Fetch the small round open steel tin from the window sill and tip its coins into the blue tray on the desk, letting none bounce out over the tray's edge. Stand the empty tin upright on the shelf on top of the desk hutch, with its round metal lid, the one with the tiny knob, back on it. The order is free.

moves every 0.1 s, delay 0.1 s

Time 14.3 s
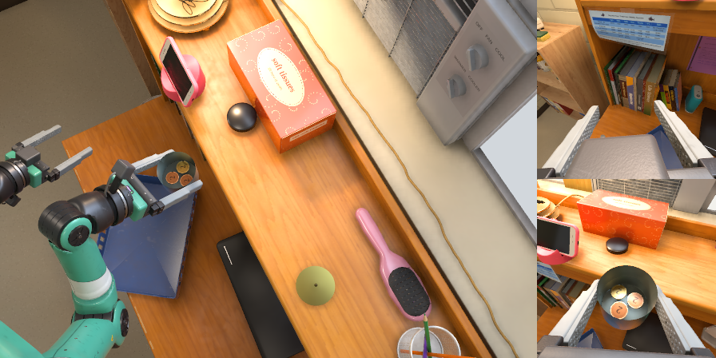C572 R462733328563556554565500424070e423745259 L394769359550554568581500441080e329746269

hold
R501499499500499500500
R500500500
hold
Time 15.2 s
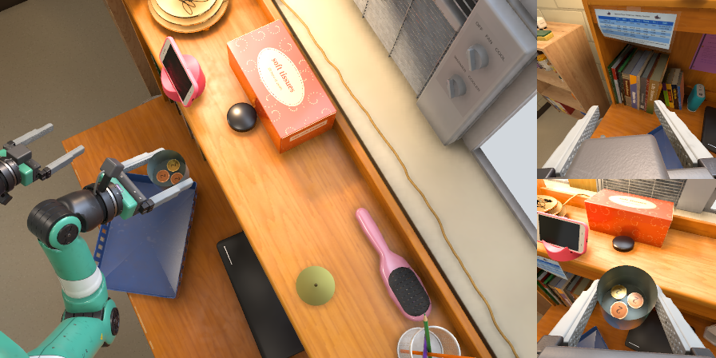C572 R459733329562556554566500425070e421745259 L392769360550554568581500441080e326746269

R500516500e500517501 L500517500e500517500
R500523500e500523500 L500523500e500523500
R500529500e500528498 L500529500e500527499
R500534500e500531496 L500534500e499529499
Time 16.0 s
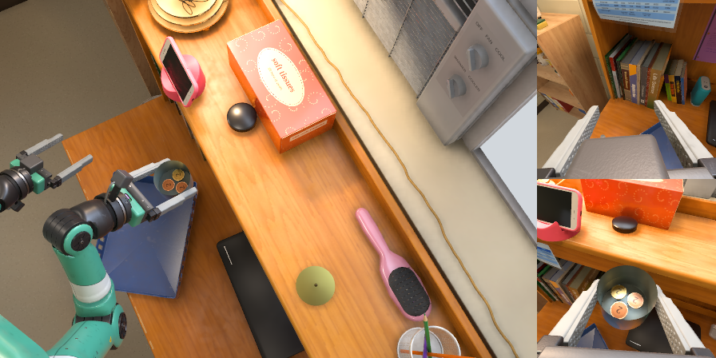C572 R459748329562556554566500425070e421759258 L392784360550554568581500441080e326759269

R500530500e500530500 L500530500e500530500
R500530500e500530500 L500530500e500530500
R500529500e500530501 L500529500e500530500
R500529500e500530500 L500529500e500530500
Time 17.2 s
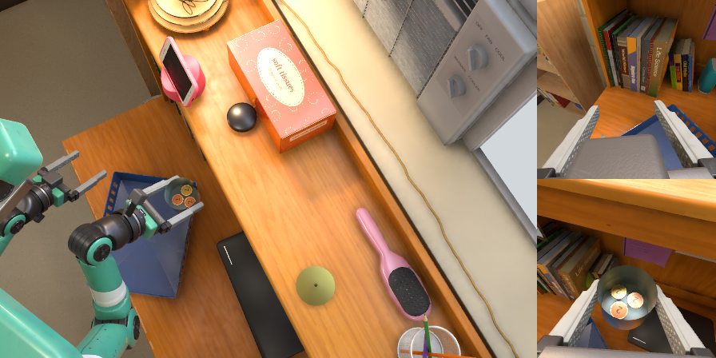C572 R459776329562556554566500425070e421786258 L392812360550554568581500441080e326787269

R500528500e500529502 L500528500e500530501
R500525500e500528504 L500525500e501530501
R500520500e500524505 L500519500e501526501
R500513500e500516504 L500513500e501518501
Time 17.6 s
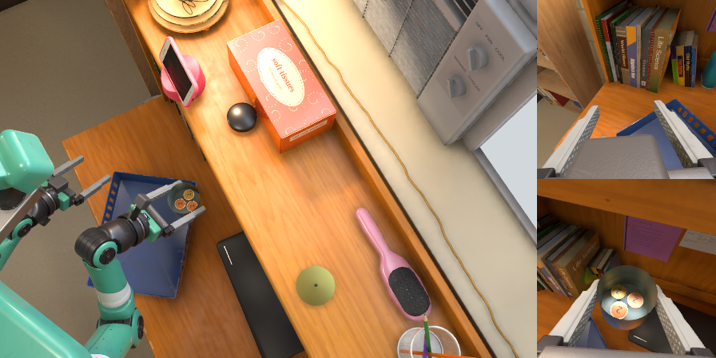C572 R459784329562556554566500425070e421795258 L392820360550554568581500441080e326796269

hold
hold
hold
hold
R499506500500498500500
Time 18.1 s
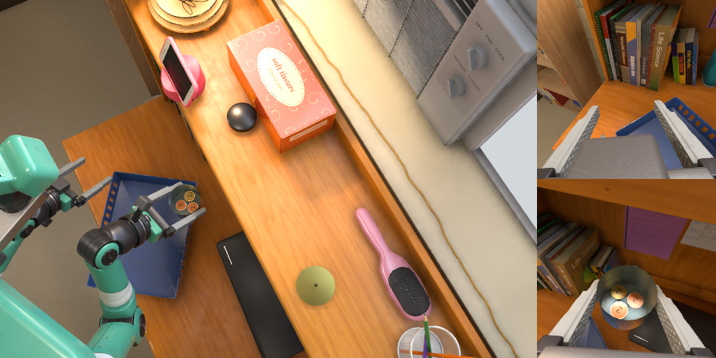C572 R459787329562556554566500425070e421799259 L392822360550554568581500441080e326800269

R497513501500496500500
R492526502500492500500
R485538503500487500500
R474552506500483500500
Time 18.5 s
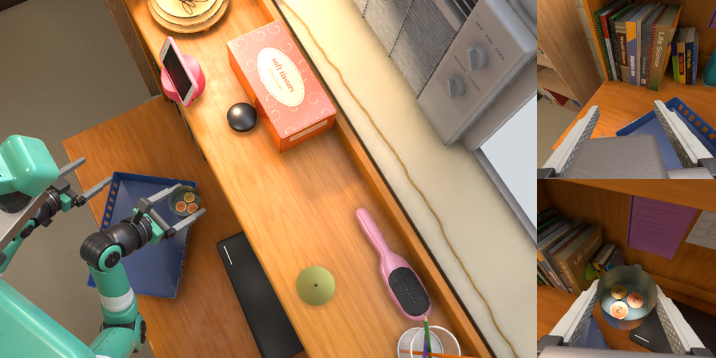C572 R458791329560556557569500428070e421800256 L392823360550554568581500441080e326800269

R465563508500479500500
R457570509499477498500
R452573509497475496500
R450574509494473491500
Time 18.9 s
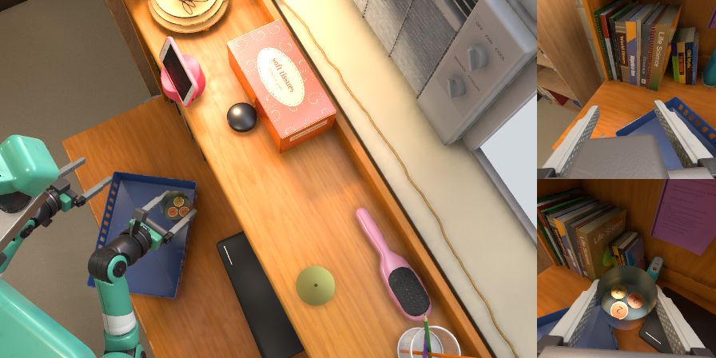C572 R448810332548556568583498444070e421804240 L392823360550554568581500441080e326800269

R449574508492471485500
R451575508489468479500
R453575508488467473500
R457573507486466468500
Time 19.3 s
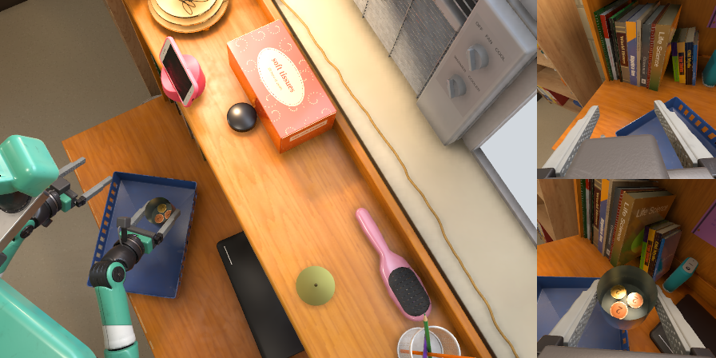C572 R433832335535556575594480471070e422805229 L391823360550554568581500441080e326800269

R462569506486466465500
R469565505486467463500
R476561504486468462500
R483552503487470463500
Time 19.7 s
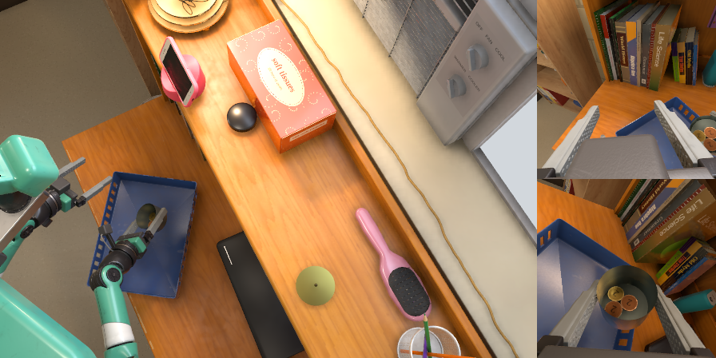C572 R422853337529555578583445508070e421805231 L391823360550554568581500441080e326800269

R490543501487472464500
R495534500487473464500
R498527500488474463500
R499521500488474463500
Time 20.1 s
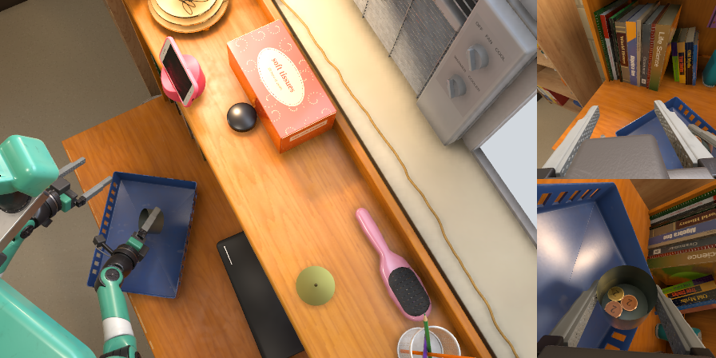C572 R419867338527556579550422538070e419804237 L391823360550554568581500441080e326800269

R499517500488475464500
R500514499489476467500
R500511500490478469500
R500509500491480472500
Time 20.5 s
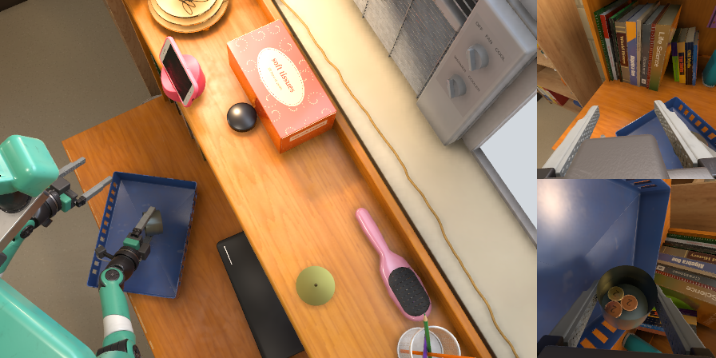C572 R419872338527555579506417556070e418804240 L391823360550554568581500441080e326800269

R500507500492482474500
R500506500492484477500
R500506500493486479500
R500505500494487481500
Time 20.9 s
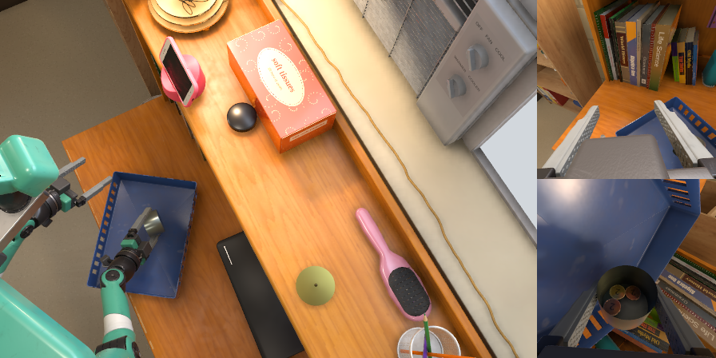C572 R419874338527555579473426561070e418804242 L392823360550554568581500441080e326800269

R500505500495487482500
R500505500495487482500
R500505500495488482500
R500504500495488482500
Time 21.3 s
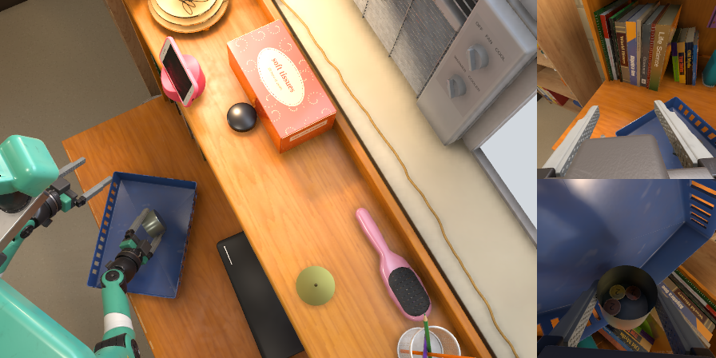C572 R419876338526555579451437560070e417804243 L392823360550554568581500441080e326800269

R500504500495488482500
R500502500496488482500
R500501501497488482500
R500499501498489481500
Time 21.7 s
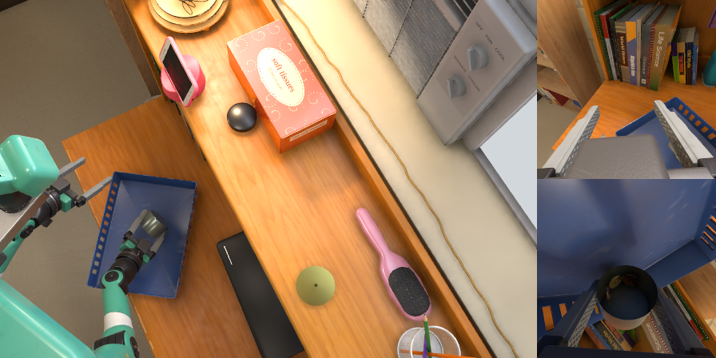C572 R419877338527554580432451555070e417803245 L392823360550554568581500441080e326800269

R500497501500489481500
R500495500502490481500
R500492500504491481500
R500491500504493483500
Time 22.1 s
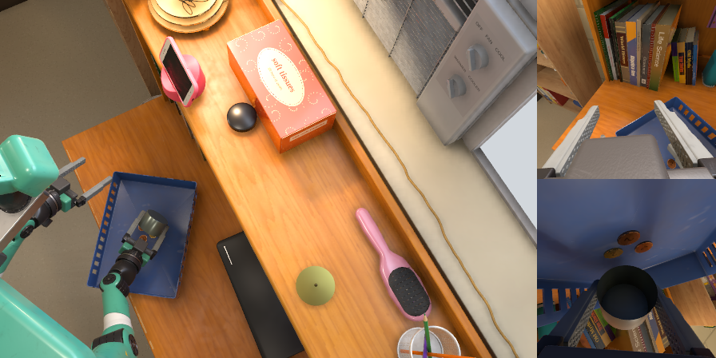C572 R419876338528549583418467547070e416803246 L392823360550554568581500441080e326800269

R500490501504494486500
hold
hold
hold
